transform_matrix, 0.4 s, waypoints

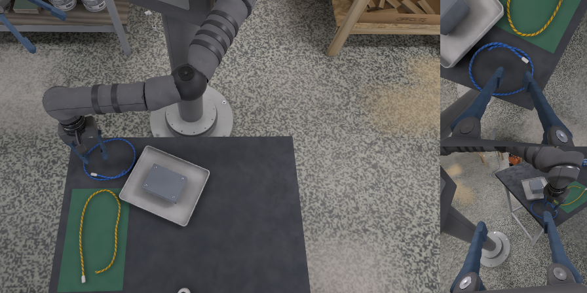R 388 -227 297, 9 83 -56, 100 -7 6, 124. L 625 -30 58, 21 15 -97, 60 -80 0, 42. Camera 812 436 1035, -35 -10 -93, -36 93 4
right matrix: -0.009 0.996 0.085 0.388 0.559 -0.066 0.827 -0.227 0.829 0.055 -0.556 0.297; gripper: 0.124
left matrix: 0.774 0.599 0.206 0.625 0.579 -0.801 0.155 -0.030 0.258 0.000 -0.966 0.058; gripper: 0.042

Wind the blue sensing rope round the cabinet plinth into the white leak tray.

left matrix: 0.816 0.575 0.063 0.644 0.572 -0.818 0.058 -0.033 0.085 -0.011 -0.996 0.018
